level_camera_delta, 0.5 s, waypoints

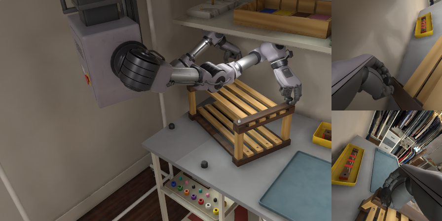R 436 693 1088, 1 100 0, 39 -1 -92, 22, tips 13 28 124, 22 65 125, 5 65 125, -12 42 56, -28 40 51. L 270 693 1449, 1 100 1, -100 1 -9, 22, tips 15 -28 124, 22 -65 125, 5 -65 126, -12 -43 56, -28 -40 51. Base. Camera 924, -6 54 84, 99 11 0

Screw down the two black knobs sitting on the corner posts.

R500500500501500501504t500497500i500502500m500502500r500500500l500499501 L500500500499500500504t500502500i500498500m500498500r500501501l500500500 B500500500
